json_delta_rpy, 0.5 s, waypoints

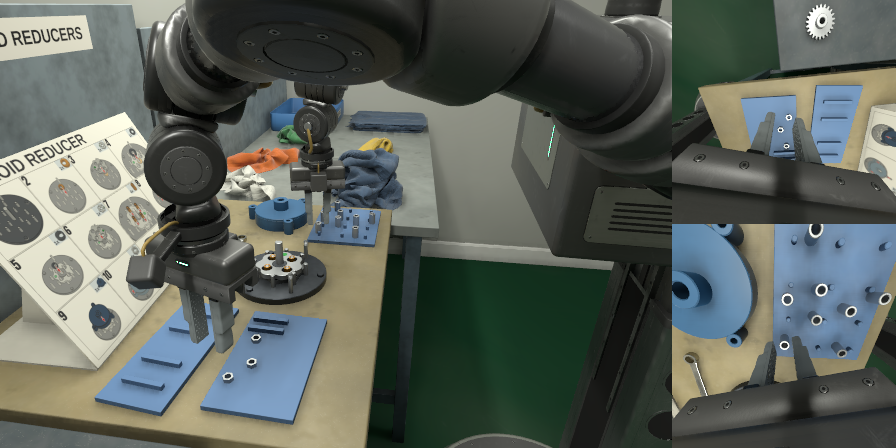R 510 -160 893, 0 0 -100, -95 -31 0, 24. L 520 330 967, 0 0 -100, 96 -29 0, 26. Base. Camera 300 713 1306, 17 -89 -43, -98 -19 0

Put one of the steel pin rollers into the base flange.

{"right": {"position": {"x": -0.1, "y": 0.2, "z": -2.5}, "rotation": {"roll": 0.0, "pitch": -0.1, "yaw": 0.0}, "grip": 0.11}, "left": {"position": {"x": -0.1, "y": 0.0, "z": 0.1}}}
